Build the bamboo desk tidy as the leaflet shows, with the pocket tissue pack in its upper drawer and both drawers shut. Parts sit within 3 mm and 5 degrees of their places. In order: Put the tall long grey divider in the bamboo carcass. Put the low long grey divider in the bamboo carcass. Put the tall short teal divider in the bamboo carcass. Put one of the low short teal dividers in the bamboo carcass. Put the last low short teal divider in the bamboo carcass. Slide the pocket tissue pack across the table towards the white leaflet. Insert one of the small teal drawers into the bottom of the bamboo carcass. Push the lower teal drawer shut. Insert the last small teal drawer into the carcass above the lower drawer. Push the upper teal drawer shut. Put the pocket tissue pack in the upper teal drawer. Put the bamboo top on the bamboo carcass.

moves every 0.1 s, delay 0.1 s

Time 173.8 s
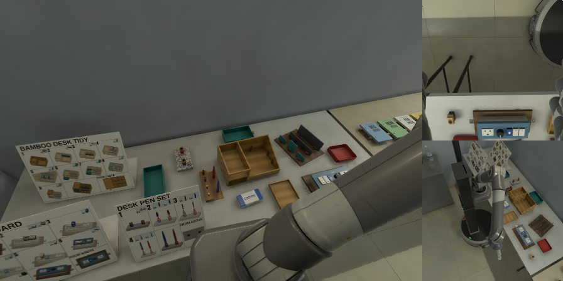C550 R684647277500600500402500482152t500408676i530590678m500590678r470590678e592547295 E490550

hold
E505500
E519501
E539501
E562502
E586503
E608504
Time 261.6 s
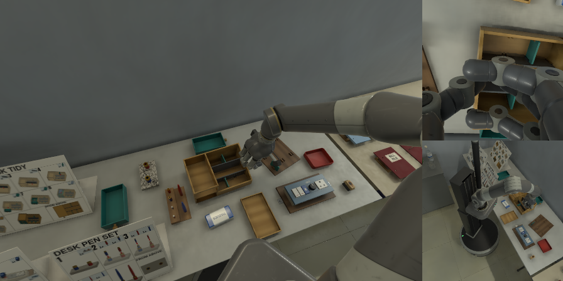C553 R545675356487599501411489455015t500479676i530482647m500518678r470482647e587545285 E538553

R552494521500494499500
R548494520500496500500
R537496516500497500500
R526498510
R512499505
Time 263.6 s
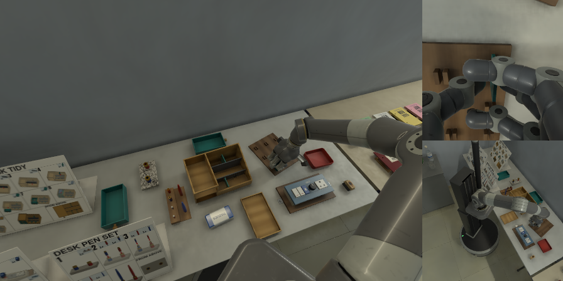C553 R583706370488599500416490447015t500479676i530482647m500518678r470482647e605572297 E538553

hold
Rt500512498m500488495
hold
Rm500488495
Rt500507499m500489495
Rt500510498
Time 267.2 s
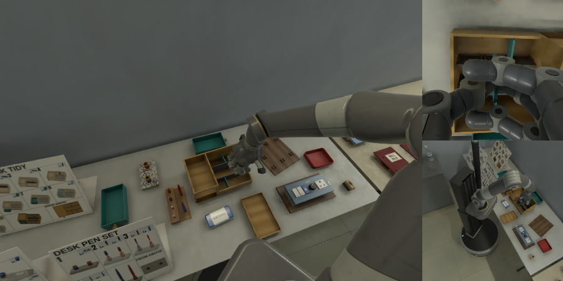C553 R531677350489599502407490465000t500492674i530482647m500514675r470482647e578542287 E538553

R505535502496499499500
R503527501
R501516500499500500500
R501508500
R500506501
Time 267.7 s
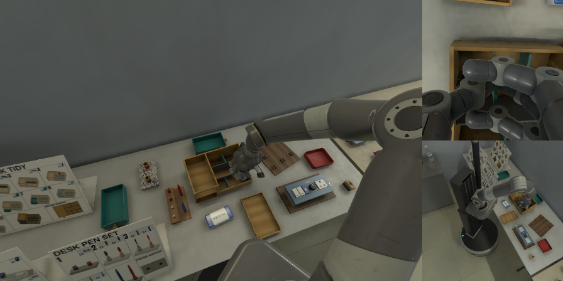C553 R533693350489599496407489465000t500492674i530482647m500514675r470482647e579552297 E538553

R499505502
R499504503
R499504502501500500500
R500504501
R500505500502500500500
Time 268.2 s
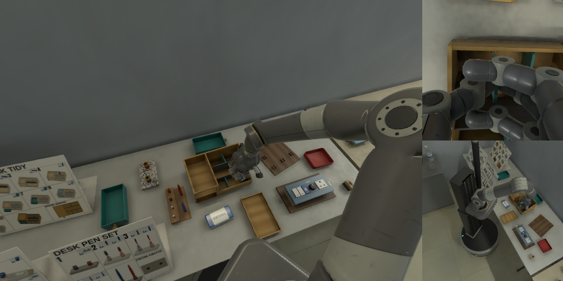C553 R533695351489599497407489465000t500492674i530482647m500514675r470482647e579554299 E538553

R500505499503500501500
R500506498504500501500
R501507498504500501500
R501509498
R501510498501500501500
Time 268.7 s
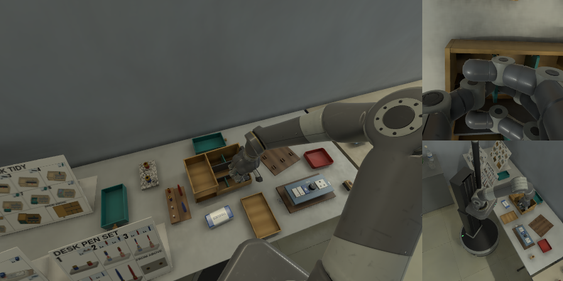C553 R533698351488599501407490464000t500492674i530482647m500514675r470482647e579554299 E538553

R500510499
R500510500
R501510500
R501509500
R500505500
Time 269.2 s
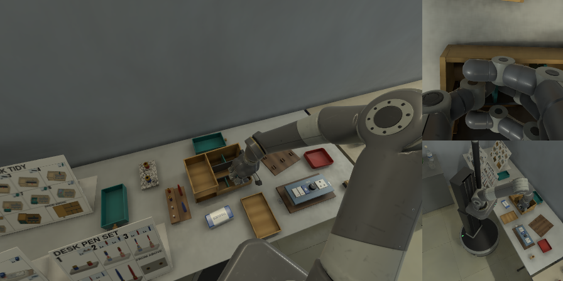C553 R533704350487599503407489464000t500492674i530482647m500514675r470482647e579557302 E538553

hold
hold
Rt500495502m500506500
Rt500492503m500505499
Rt500489504m500505499
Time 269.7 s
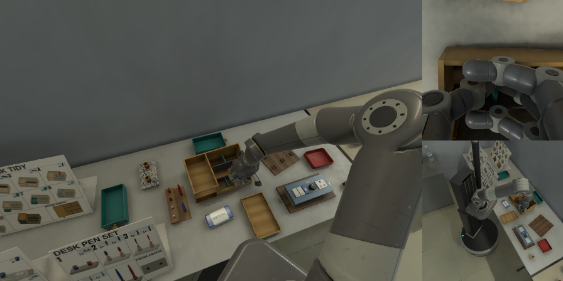C553 R533706350487599503407489464000t500492674i530482647m500515675r470482647e578557303 E538553

Rt500493503m500505500
Rt500501500m500502502
Rt500505498m500498502
Rt500506497
Rt500504498m500498501
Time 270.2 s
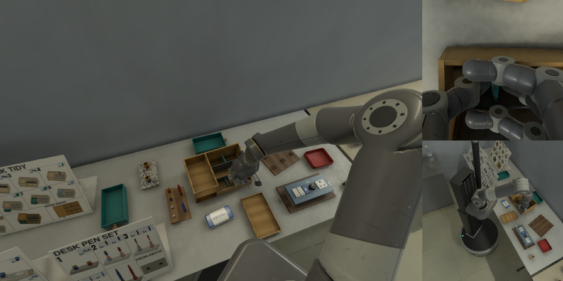C553 R533706350487599503407489464013t500485677i530482647m500521676r470482647e578557303 E538553

Rm500500501
Rt500501500m500500501
Rm500500501
hold
R500499500
R500493500
R500485500
R500473499
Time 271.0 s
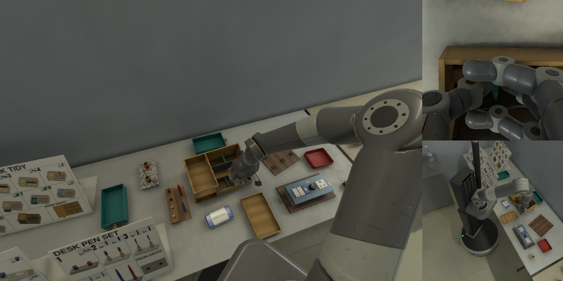C553 R533705350487599503407489464006t500489675i530482647m500519678r470482647e578557302 E538553

R500462500
R500456500
R500455499
R500465499
R500477500
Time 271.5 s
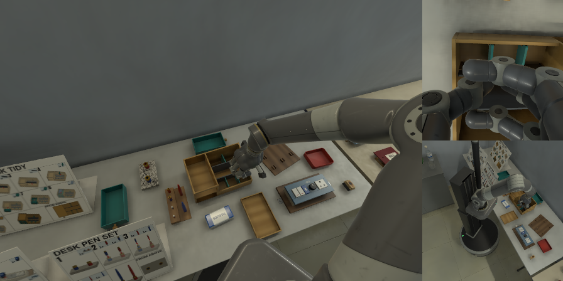C553 R533684350487599503407490464006t500489675i530482647m500519678r470482647e580545290 E538553

R500489501
hold
hold
R500500500
hold
R499495498t500485501i500536528m500504500r500536528
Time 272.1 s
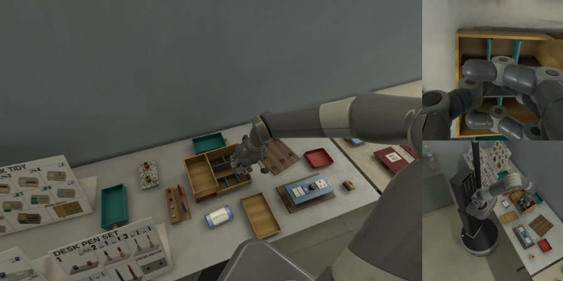C553 R533678350487599503407489464006t500489675i530482647m500519678r470482647e580543286 E538553

R497487495500500499500t500477501i500541528m500513500r500541528
R491485484t500471500i500548522m500520500r500548522
R482490470500499498500t500470500i500536508m500524500r500536508
R476498460499499497500t500470500i500535504m500527500r500535504
R472505455498498496500t500471500i500534501m500528500r500534501
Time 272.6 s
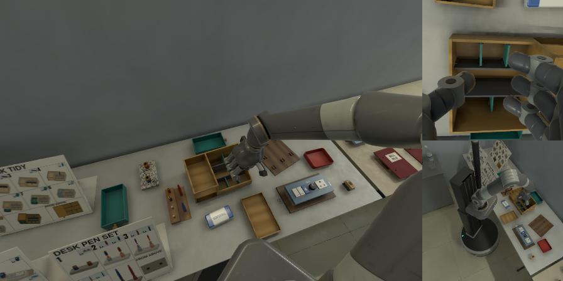C553 R529673343489599503407491464052t500462676i530531677m500537678r470531677e576537280 E538553

R471509453498498496500t500473500i500531500m500528500r500531500
R471510452499498496500t500472499i500528499m500526499r500528499
R472513453499498496500t500481499m500517499
R475518457499499497500
R481521468499499498500t500495500
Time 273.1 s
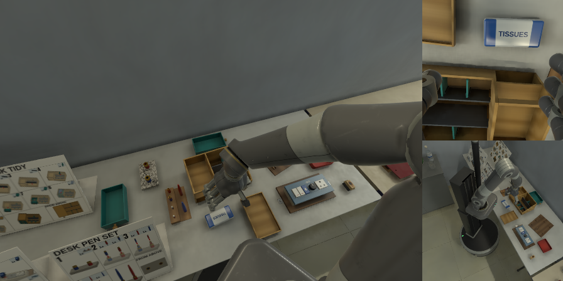C553 R515677320496600501408497461127t500425677i530575679m500576678r470575679e561531275 E538553

R489521482t500497500
R496516493499500500500
Rt500499500
R500501500
hold
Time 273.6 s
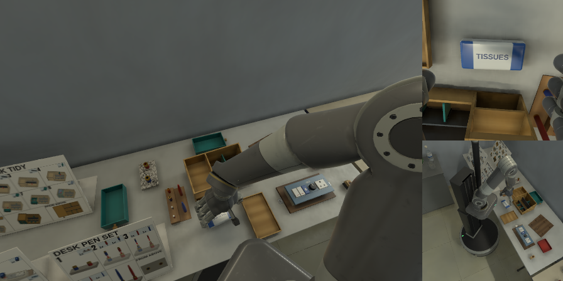C553 R508687308499600500408499460140t500417676i530580678m500580678r470580678e553534281 E538553

hold
R501511500
R501524499
R499539498500499500500
R499546498500498500500
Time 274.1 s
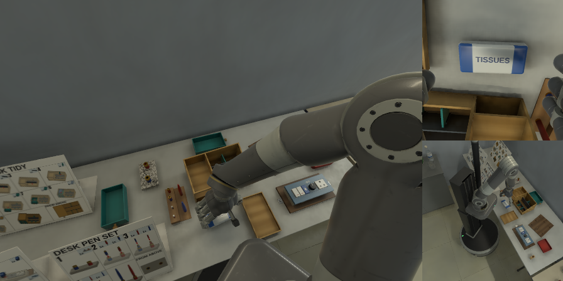C553 R508692308499600500408499460140t500417676i530580678m500580678r470580678e551536286 E538553

R500538498
R501525499
R501512500
hold
hold
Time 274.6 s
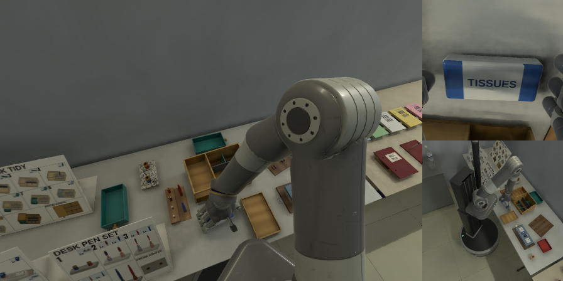C553 R508709307499600499409499459140t500417676i530580678m500580678r470580678e538546298 E538553

hold
Rt500505500i500495500m500495500r500495500
Rt500513500i500488500m500488500r500488500
Ri500488500m500488500r500488500
Rt500508500i500495500m500495500r500495500
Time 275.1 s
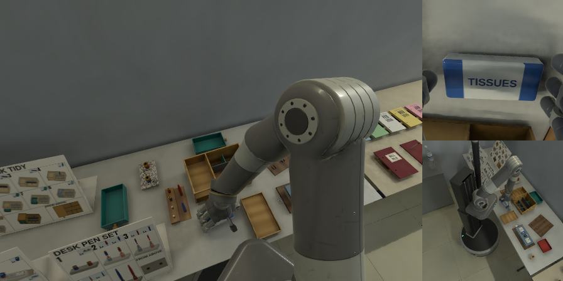C553 R508709308499600500409499459134t500420676i530577678m500577678r470577678e538546298 E538553

Rt500505500i500495500m500495500r500495500
Rt500495500i500498500m500498500r500498500
Rt500498501i500497501m500497501r500497501
Rt500503502i500497501m500497501r500497501
Rt500508501i500493500m500493500r500493500
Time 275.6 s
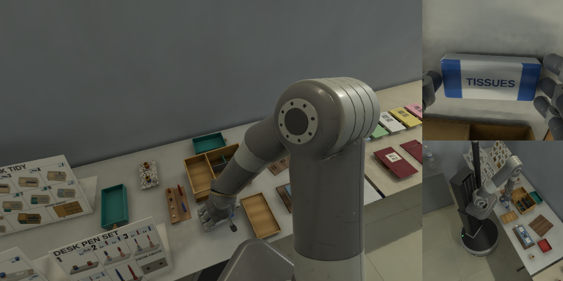C553 R508709308499600500409499459119t500426676i530568678m500568678r470568678e538546298 E538553

Rt500508501i500493500m500493500r500493500
Rt500508500
hold
hold
R494495493500495500500t500509501
R485490484500488500500
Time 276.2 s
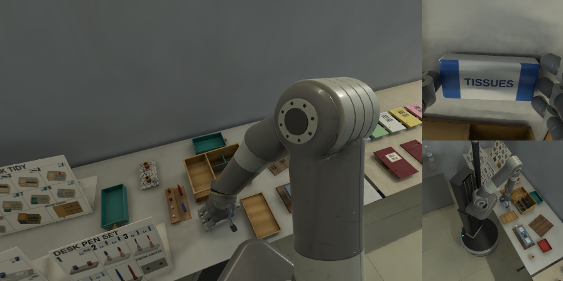C553 R508709307499600499409499458116t500426676i530565678m500565678r470564678e538546297 E538553

R473491470500475500500
R463496460500461500500
R459500455500453500500
R459501455500451500500
R461501458500456500500
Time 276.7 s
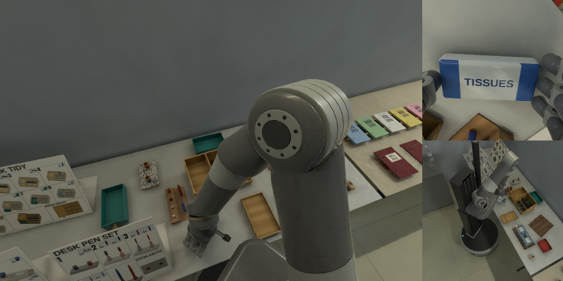C553 R491706288500600499453499412116t500426676i530565678m500565678r470564678e527544293 E538553

R465501462500464501500
R477506474499478501500
R489509487499491500500
R497507496
R499502500500500501500
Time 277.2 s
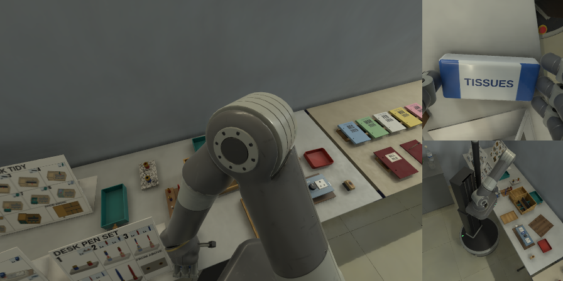C553 R478709274500600499498499400116t500426676i530565678m500565678r470564678e513549292 E538553

hold
hold
R500500500500500500500t500507501i500496500m500496500r500496500
Rt500502500i500499500m500499500r500499500
Rt500499500i500501500m500501500r500501500
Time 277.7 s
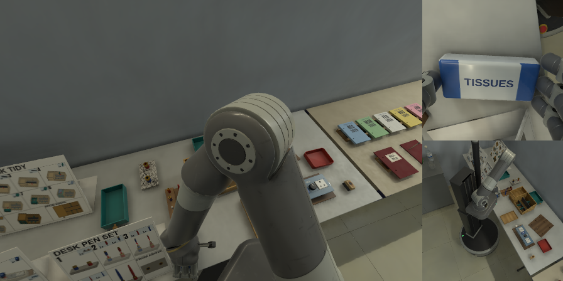C553 R477709274500600499499499400116t500426676i530565678m500565678r470564678e512549291 E538553

Rt500498500i500502500m500502500r500502500
Rt500497500i500504500m500504500r500504500
Rt500496500i500505500m500505500r500505500
Rt500498500i500507500m500506500r500507500
Rt500501500m500505500
Rt500503500
hold
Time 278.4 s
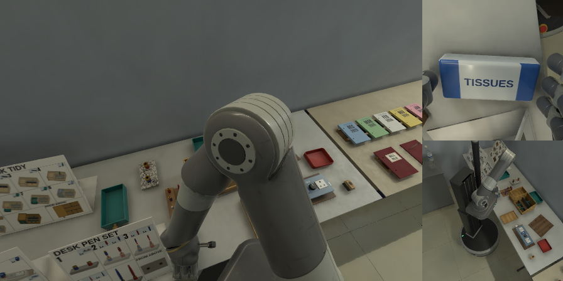C553 R477709274500600499499499400127t500422676i530573678m500573678r470573678e512549291 E538553

hold
hold
R500499500
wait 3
R501487500t500507500i500495500m500495500r500495500
R501472500500501500500
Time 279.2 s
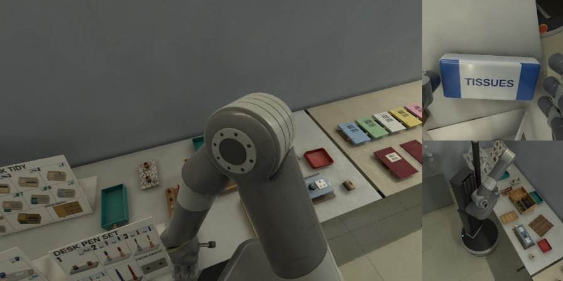C553 R477709274500600499499499400126t500424676i530573678m500573678r470573678e513549291 E538553

R501456500500510500500i500495500m500495500r500495500
R500445500500520500500i500495500m500495500r500495500
R500441500499530500500
R501444499499537499500t500502500
R501452501499537499500t500499500
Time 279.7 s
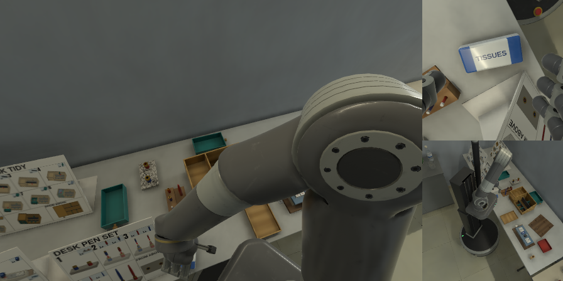C553 R477685274499600500471499404113t500430676i530566678m500566678r470566678e533533278 E538553

R501460503499534500500t500503501i500497500m500498500r500498500
R502465504499532500500t500500501i500499500m500499500r500499500
R504470506499529500500t500503500i500501500r500501500
R505475508499527499500i500501500m500501500r500501500
R506478510499525499500
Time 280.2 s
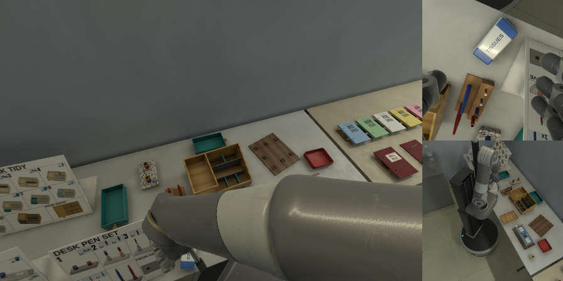C553 R479662276498600501417499444109t500432676i530565678m500564678r470565678e543522249 E538553

R507479514499527500500e487499454
R510479519499532500500e490501467
R512482525499536500500e493501483
R515487530500539500500
R515493531500540499500
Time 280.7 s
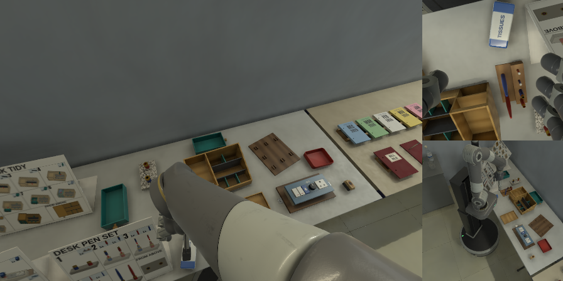C553 R484651287498600500400498501108t500433676i530565678m500565678r470565678e537522228 E538553

R515498530500539499500
R515502530500538500500
R514503528500536500500
R512503526500534500500e524502538
R511504526501534500500
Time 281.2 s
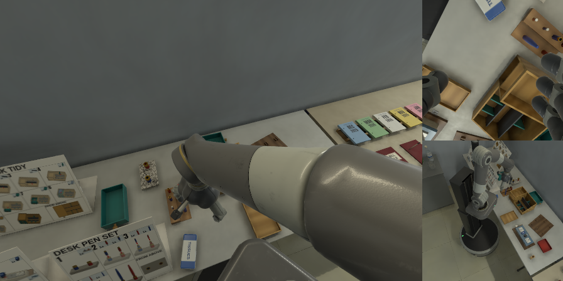C553 R491650301499600500422499563108t500433676i530565678m500565678r470565678e544521242 E538553

R511505528501538499500
R513506532500542499500
R514507535500545500500
R514506537501548500500
R512506538501550500500
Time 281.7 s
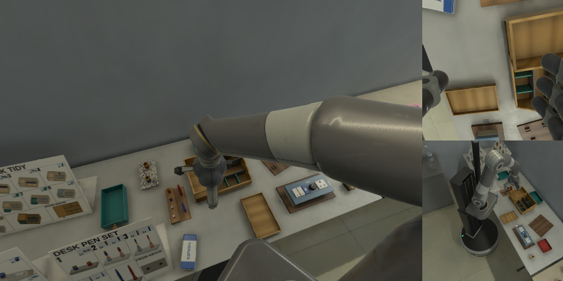C553 R499654320499600500497500600108t500433676i530565678m500565678r470565678e551525260 E538553

R511506539501550500500
R511507540500550500500
R510506541501550500500
R508506542501550499500
R507507543501550500500
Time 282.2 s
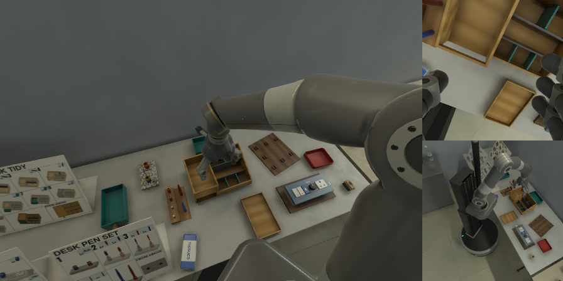C553 R505657342500600500581500559108t500433676i530565678m500565678r470565678e551530275 E538553

R506507544501550500500e495516528
R505507546501550500500
R503507548501550500500
R501508550501550500500
R501509554501550500500
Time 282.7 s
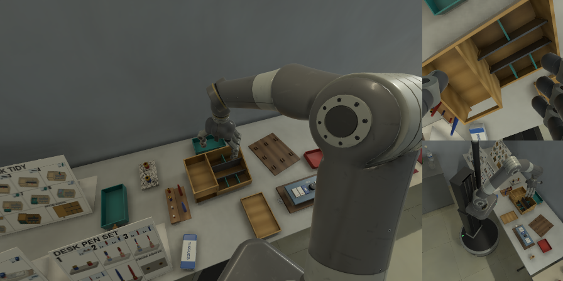C553 R507661368500600499595500467108t500433676i530565678m500565678r470565678e547540291 E538553

R501510558501549500500
R501514559501546500500
R500519557501541500500e485545536
R500522542502529500500e490539529
R500522525502516500500
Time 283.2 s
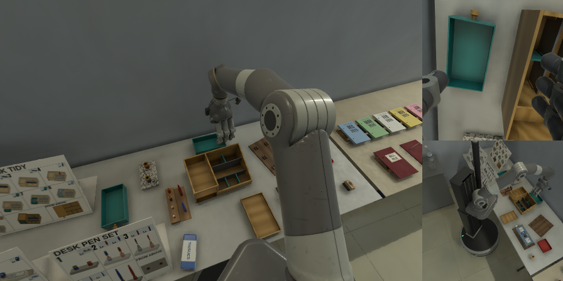C553 R508669398500600499537499407108t500433676i530565678m500565678r470565678e537561310 E538553

R499513510502506500500
R500504503
hold
hold
R499511503
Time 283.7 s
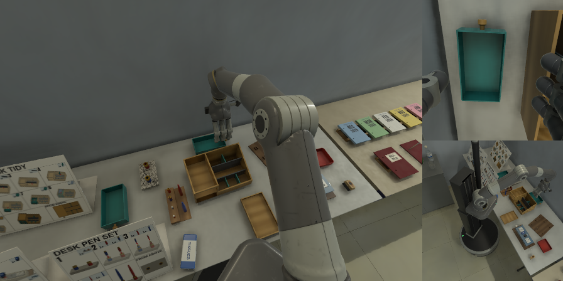C553 R507674403500600500529500404108t500433676i530565678m500565678r470565678e535568315 E538553

R498524506
R498540511
R497550513
R497556508
R498553504
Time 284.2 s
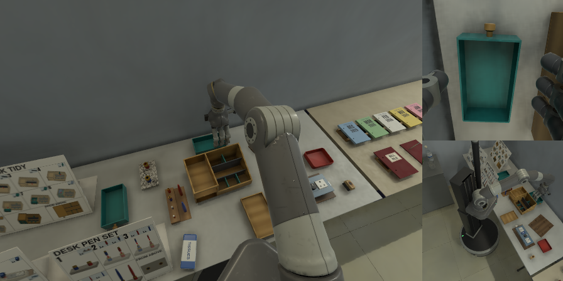C553 R506693407500600499529499404108t500433676i530565678m500565678r470565678e533580321 E538553

R500540501
R500526500
R500513500
hold
hold
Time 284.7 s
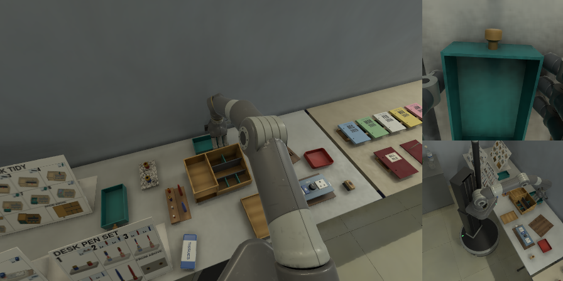C553 R506709408500600500529500404108t500433676i530565678m500565678r470565678e532593325 E538553

hold
Rt500508500i500492500m500492500r500492500
Rt500502500i500499500m500499500r500499500
Rt500510500i500495500m500495500r500495500
Rt500504500i500495500m500495500r500495500
Rt500507500i500495500m500495500r500495500
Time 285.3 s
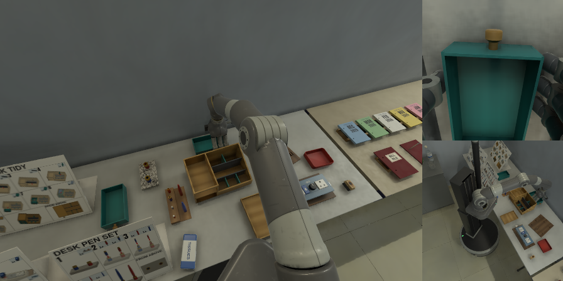C553 R506709408500600500529500404101t500437676i530561678m500562678r470562678e532592325 E538553

Rt500495500i500501500m500499500r500495500
Rt500504500i500497500m500497500r500497500
Rt500515500i500491500m500492500r500493500
Rt500526498i500486500m500487500r500489500
Rt500524498
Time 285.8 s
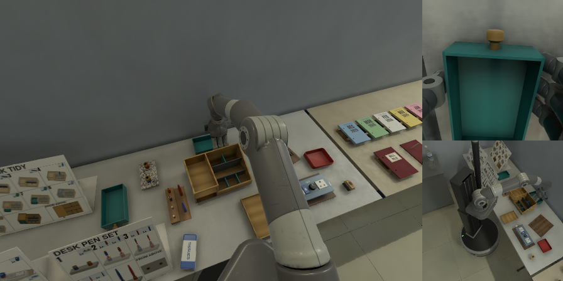C553 R506709408500600500529500404094t500440676i530558678m500557678r470557678e532592325 E538553

Rt500525497i500485499m500485499r500486499
R500494499500498500500
R500481499500495500500t500525498e506488498
R500463500500489500500
R500447499500480501500
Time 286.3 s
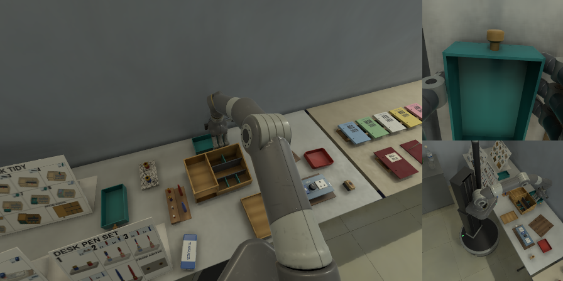C553 R506704408500600500534500406092t500441676i530557678m500557678r470556678e533590324 E538553

R499439497500473501500
R499435495500469500500
R498435492499466499500
R497436490499463500500
R496438487499460500500
